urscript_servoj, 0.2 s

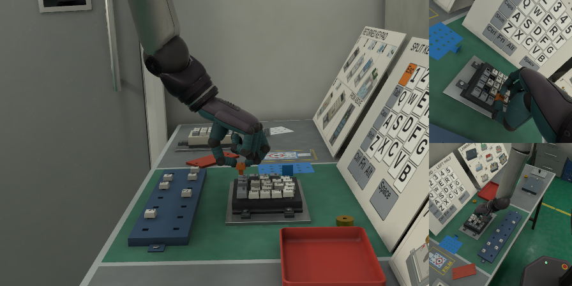R joints 29 74 23 101 25 -36 -38, 556 -78 61, 1 -1 -100, 96 -29 1, 5, tips 18 32 106, 18 60 108, 6 45 63, -10 42 57, -22 42 51. Torso joints 882. Base. Camera 315 -970 341, 21 95 -24, 97 -23 -5
servoj([0.5026, 1.3000, 0.3953, 1.7576, 0.4323, -0.6198, -0.6704])
rq_move(242)
set_thumb([0.018, 0.032, 0.106])
set_index([0.018, 0.060, 0.108])
set_middle([0.006, 0.045, 0.063])
set_ring([-0.010, 0.042, 0.057])
set_little([-0.022, 0.042, 0.051])
set_torso([0.882])
set_base([0.000, 0.000, 0.0000])

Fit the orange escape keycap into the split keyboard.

servoj([0.3751, 1.3175, 0.3542, 1.5549, 0.6238, -0.4907, -0.7699])
rq_move(255)
set_thumb([0.018, 0.036, 0.104])
set_index([0.019, 0.055, 0.106])
set_ring([-0.010, 0.042, 0.056])
set_little([-0.021, 0.041, 0.051])
set_torso([0.881])
